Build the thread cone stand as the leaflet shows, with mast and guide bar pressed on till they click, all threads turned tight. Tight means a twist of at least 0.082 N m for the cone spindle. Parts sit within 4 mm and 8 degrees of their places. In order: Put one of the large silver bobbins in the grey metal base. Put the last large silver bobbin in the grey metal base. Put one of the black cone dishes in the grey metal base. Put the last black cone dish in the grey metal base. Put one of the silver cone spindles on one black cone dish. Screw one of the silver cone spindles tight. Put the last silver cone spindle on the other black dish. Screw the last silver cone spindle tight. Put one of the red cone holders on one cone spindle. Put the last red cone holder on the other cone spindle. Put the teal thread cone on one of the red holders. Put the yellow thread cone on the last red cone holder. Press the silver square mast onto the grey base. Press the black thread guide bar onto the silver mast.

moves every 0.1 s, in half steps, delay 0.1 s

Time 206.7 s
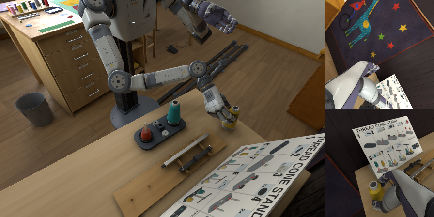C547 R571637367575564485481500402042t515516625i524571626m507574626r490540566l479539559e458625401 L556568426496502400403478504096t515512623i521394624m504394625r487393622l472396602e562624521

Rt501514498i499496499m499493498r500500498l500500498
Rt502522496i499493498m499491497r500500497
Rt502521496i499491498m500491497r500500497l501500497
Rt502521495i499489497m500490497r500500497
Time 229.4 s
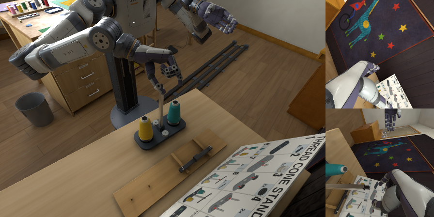C547 R508589351545571445587480545027t515517624i515576626m506543574r490540566l479539559e392589381 L556568426496502400403478504096t515512623i521394624m504394625r487393622l472396602e562624521

R556498442532524497500
R554500441532526497500
R551502445532526496500
R545508449532524496500
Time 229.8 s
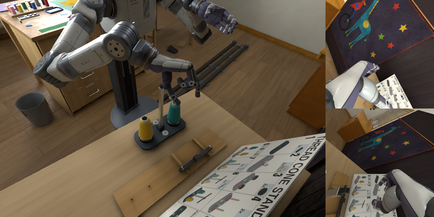C547 R519589339537582457593471524027t515517624i515576626m506543574r490540566l479539559e410594377 L556568426496502400403478504096t515512623i521394624m504394625r487393622l472396602e562624521

R540514454532524496500
R532522461532524497500
R526530469532524497500
R518538478530524497500
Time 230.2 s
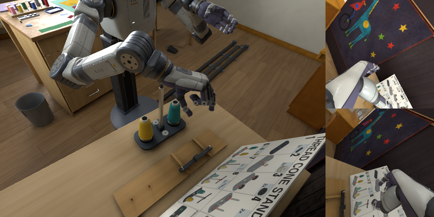C547 R527593331533590471594465501027t515517624i515576626m506543574r490540566l479539559e423595376 L556568426496502400403478504096t515512623i521394624m504394625r487393622l472396602e562624521

R511544482530524495500
R507550487532524496500
R505552489532524497500
R504554491532524497500
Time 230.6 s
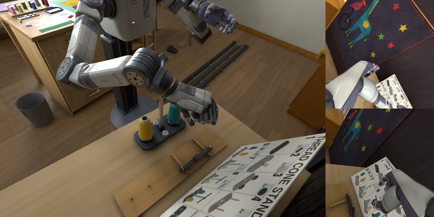C547 R529602328532594486591465477027t515517624i515576626m506543574r490540566l479539559e427598377 L556568426496502400403478504096t515512623i521394624m504394625r487393622l472396602e562624521

R504554491532524497500e503514505
R504554493532524497500
R504554491534524496500
R504554491534524496500
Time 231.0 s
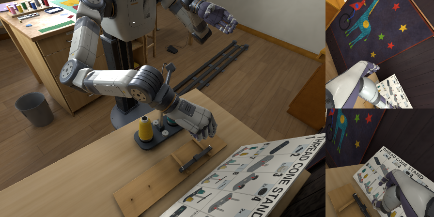C547 R530613327533594502585472455027t515517624i515576626m506543574r490540566l479539559e428601378 L556568426496502400403478504096t515512623i521394624m504394625r487393622l472396602e562624521

R502556490532524497500
R502556492532524497500
R502554492532524497500
R504554493532522497500
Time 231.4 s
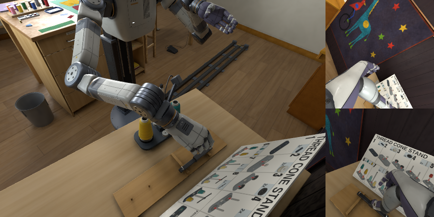C547 R531624326537591518575482436027t515517624i515576626m506543574r490540566l479539559e430605379 L556568426496502400403478504096t515512623i521394624m504394625r487393622l472396602e562624521

R502554492532522497500
R503546495528520496500
R501538494521516497500
R501524496515512499500
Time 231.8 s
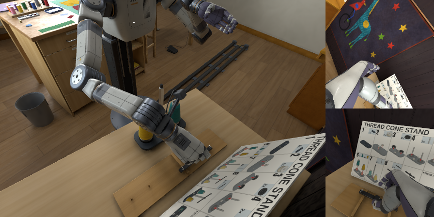C547 R531634325542585531564495424027t515517624i515576626m506543574r490540566l479539559e433608381 L556568426496502400403478504096t515512623i521394624m504394625r487393622l472396602e562624521

R500516498508508500500
R500508498
hold
hold
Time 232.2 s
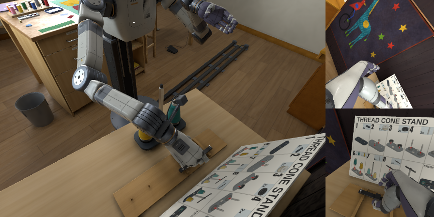C547 R532637325544583533561499420027t515517624i515576626m506543574r490540566l479539559e434609382 L556568426496502400403478504096t515512623i521394624m504394625r487393622l472396602e562624521

hold
R500522500502500500500t500505501i500494500
R498542500
R498552501t500505500i500494500
R498540500t500504499i500495499
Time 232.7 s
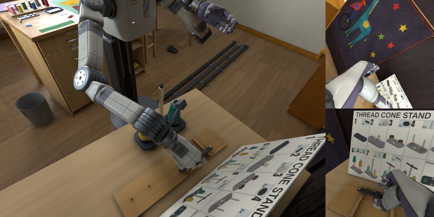C547 R531642325544583534561500420021t515521625i515571626m506543574r490540566l479539559e434611383 L556568426496502400403478504096t515512623i521394624m504394625r487393622l472396602e562624521

R500524500t501512497i501487497m500500498r500500498l500501498
R500508500t500501500i499500500m499500500r500500501l500500501
Ri500504501m500500501r500500501l500500501
hold
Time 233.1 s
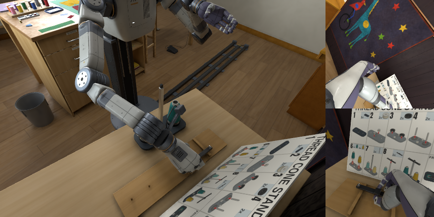C547 R531647325544583534561500421012t515528624i515565625m506543573r490540565l479539559e435612384 L556568426496502400403478504096t515512623i521394624m504394625r487393622l472396602e562624521

Ri500502500
Rt500505500i499495500
hold
Rt500505500i500495500
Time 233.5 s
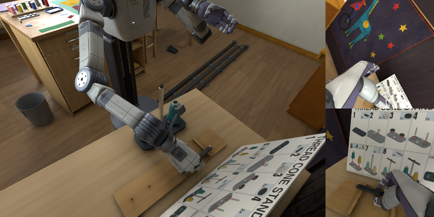C547 R531647325544583534561500420013t515527624i515566626m507543575r490540566l479539560e435612384 L556568426496502400403478504096t515512623i521394624m504394625r487393622l472396602e562624521

Rt500504500i501494500
Rt500504500i501495500
Rt500504500i501494500
Rt501507498i501493498m500500499l500500499
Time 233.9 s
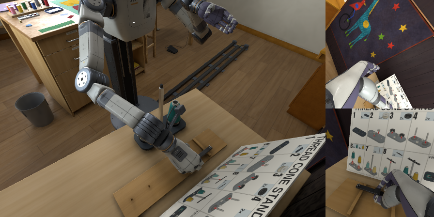C547 R531647325544583534561500420006t515531625i516561626m507543575r490540566l479539560e435612384 L556568426496502400403478504096t515512623i521394624m504394625r487393622l472396602e562624521

Rt502520493i503480492m500500497r500500497l500500498
Rt504531486i506470484l501500497
Rt504533484i506468483m500500497r500500497
Rt504534484i507467483m500500497r500500497l501501497
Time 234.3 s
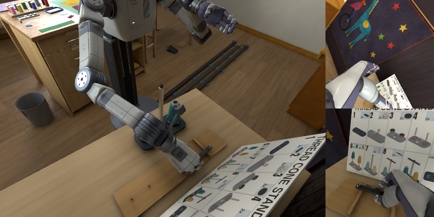C547 R531647325544583534561500420004t515533624i516559625m507544572r490540563l479539557e435612384 L556568426496502400403478504096t515512623i521394624m504394625r487393622l472396602e562624521

Rm500500497r500500497
Rm500500497r500500497l500500498
Rm500500497r500501497l500500498
hold
R500496500m500500497r500501497l500501498
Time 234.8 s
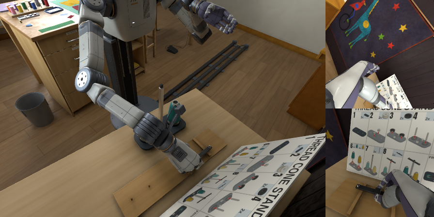C547 R531647325544583534561500420003t515533624i516559625m507544567r490540559l479540554e435612384 L556568426496502400403478504096t515512623i521394624m504394625r487393622l472396602e562624521

R500480500
R498456501m500500497r500501498l500501498
R492426506
R485406513e469470482
